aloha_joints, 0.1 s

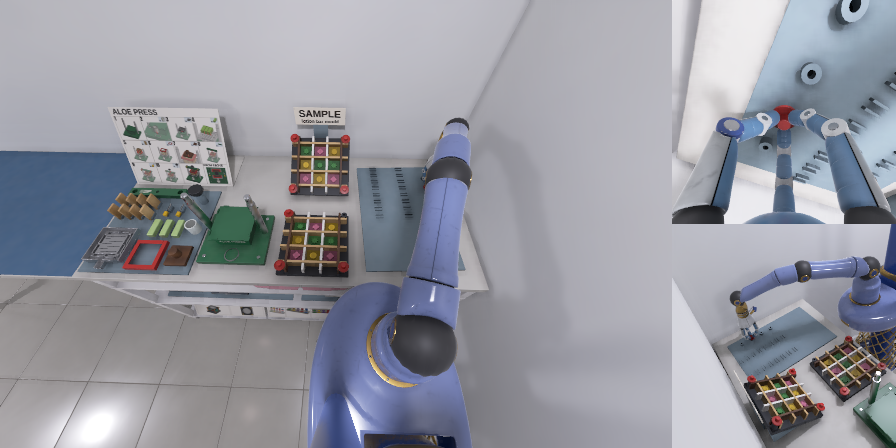R joints 14 70 -17 40 16 71 -116, 667 -220 41, 0 -1 -100, 0 100 -1, 13, tips 0 -14 147, 12 7 147, -13 8 147. Torso joints 522. Base. Head 1 57. Camera 10 153 733, 54 1 -84, 2 -100 0
[0.246, 1.223, -0.295, 0.706, 0.286, 1.237, -2.017, 0.09, 0.000, -0.014, 0.147, 0.012, 0.007, 0.147, -0.013, 0.008, 0.147, 0.522, 0.000, 0.000, 0.000, 0.024, 0.994]

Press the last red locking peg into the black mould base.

[0.246, 1.223, -0.295, 0.705, 0.286, 1.237, -2.017, 0.00, 0.000, -0.010, 0.147, 0.009, 0.005, 0.146, -0.011, 0.006, 0.145, 0.522, 0.000, 0.000, 0.000, 0.024, 0.994]
